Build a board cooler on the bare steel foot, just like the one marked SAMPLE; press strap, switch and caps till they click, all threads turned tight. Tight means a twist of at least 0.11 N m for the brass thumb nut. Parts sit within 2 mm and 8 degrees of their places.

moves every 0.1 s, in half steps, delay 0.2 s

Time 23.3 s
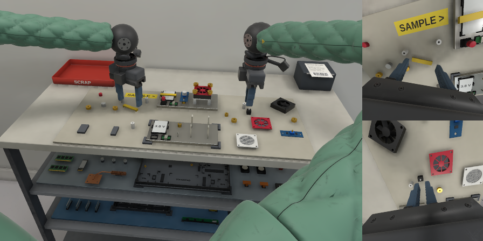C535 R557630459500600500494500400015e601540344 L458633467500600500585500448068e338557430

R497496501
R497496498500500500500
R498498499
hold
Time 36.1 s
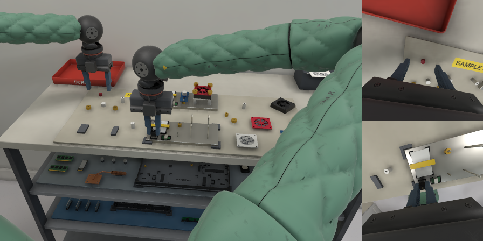C535 R481633424500600499599500489015e586542364 L427633490500600500599500489064e320559423

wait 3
R502502497 L501496498500500500460
R502506497
R501506498
R501502498502500501500
R501502498
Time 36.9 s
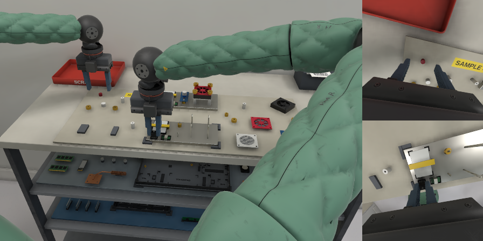C535 R481634424500600499599500489015e586543364 L427633490500600500599500489053e320559424

R501504498
hold
hold
R500506496 L502508497
R500510496 L504520498
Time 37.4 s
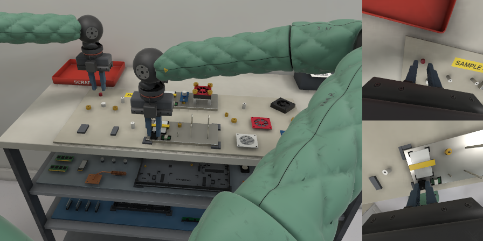C535 R481635425500600500599500489015e586543364 L427633490500600500599500489024e320559424

R500510496 L501522498
R500512496 L501516498
R502514497 L501510498
R500514496
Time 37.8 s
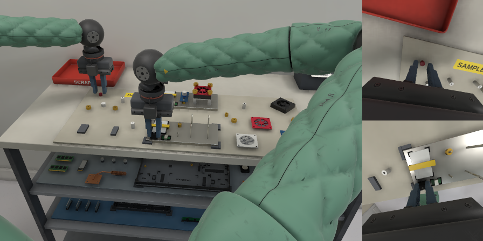C535 R481635425500600501599500489015e586544364 L427637490500600500599500489024e320561424

L501500498
hold
hold
hold
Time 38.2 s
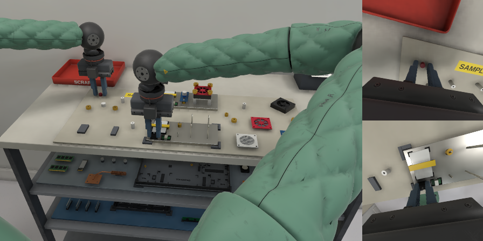C535 R481636425500600501599500489015e586544364 L427639490500600500599500489024e321562424

hold
R502508497
R502502497
R502498497
R502496497
R502494497
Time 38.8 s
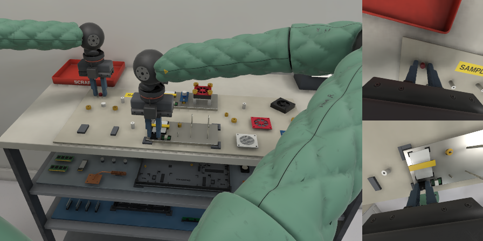C535 R481636425500600500599500489015e586544364 L427639490500600500599500489024e321562424

hold
hold
R502494497500500500510 L502496497500500500476
R502494497500500500509
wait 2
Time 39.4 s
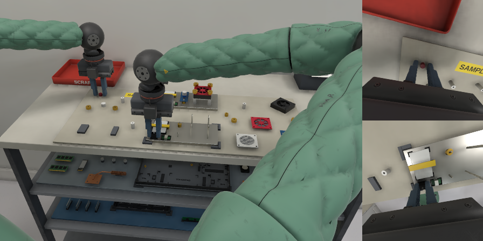C535 R481636425500600500599500489015e586544364 L427639490500600500599500489020e320562424

hold
hold
hold
R499480497 L509478489
R504460498e498486496 L519460476e516486505
